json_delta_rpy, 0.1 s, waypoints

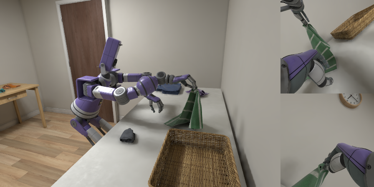R 842 -123 1087, 73 -4 -68, 68 -3 73, 0, tips 16 44 124, 23 55 127, 6 44 122, -13 47 121. L 572 -55 868, 20 -5 -98, -95 21 -21, 33, tips 14 -23 124, 21 -71 126, 4 -71 125, -13 -72 122. Base. Camera 893 -1225 1393, -34 89 -30, 94 34 -5

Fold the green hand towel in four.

{"right": {"position": {"x": 0.0, "y": 0.0, "z": 0.1}, "rotation": {"roll": 0.0, "pitch": 0.3, "yaw": -0.5}, "thumb": {"thumb_x": 5.1, "thumb_y": 38.1, "thumb_z": -23.1}, "index": {"index_x": -4.4, "index_y": -29.6, "index_z": -14.6}, "middle": {"middle_x": -1.7, "middle_y": -4.6, "middle_z": -3.3}, "ring": {"ring_x": 0.1, "ring_y": 1.3, "ring_z": 0.3}}, "left": {"position": {"x": -0.4, "y": -0.3, "z": 0.3}, "rotation": {"roll": 0.1, "pitch": 0.0, "yaw": -0.3}, "grip": 0.34, "thumb": {"thumb_x": 0.1, "thumb_y": 0.2, "thumb_z": 0.0}, "index": {"index_x": 0.0, "index_y": 0.4, "index_z": -0.8}, "middle": {"middle_x": 0.0, "middle_y": 0.2, "middle_z": 0.3}, "ring": {"ring_x": 0.0, "ring_y": 0.1, "ring_z": 0.0}}, "base": {"forward": -0.1, "left": 0.2, "turn_left": 0.0}}
